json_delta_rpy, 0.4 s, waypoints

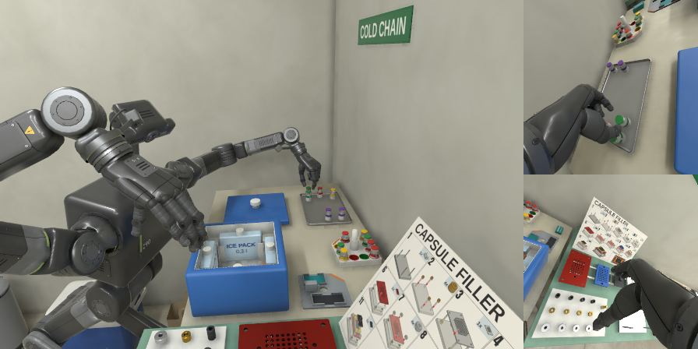R 377 -300 360, 0 0 -100, 100 0 0, 96, tips 15 -12 123, 21 106 124, 4 106 125, -13 107 122, -28 104 102. L 485 563 78, 0 0 -100, -85 53 -1, 18, tips 15 -24 124, 15 -70 126, 7 -43 74, -10 -40 66, -21 -39 59. Base. Camera 661 -688 628, -27 89 -36, 96 27 -6

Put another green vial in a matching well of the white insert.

{"right": {"rotation": {"roll": 0.2, "pitch": 0.0, "yaw": 0.1}, "thumb": {"thumb_x": -0.1, "thumb_y": 0.0, "thumb_z": 0.0}}, "left": {"position": {"x": -0.5, "y": -0.9, "z": -5.8}, "thumb": {"thumb_x": 0.1, "thumb_y": -0.2, "thumb_z": 0.0}, "index": {"index_x": -0.3, "index_y": 0.7, "index_z": 0.0}, "middle": {"middle_x": 0.0, "middle_y": -0.1, "middle_z": 0.1}, "ring": {"ring_x": 0.0, "ring_y": 0.0, "ring_z": 0.1}, "little": {"little_x": 0.4, "little_y": 0.0, "little_z": 0.1}}, "base": {"forward": 0.0, "left": 0.0, "turn_left": -0.1}}
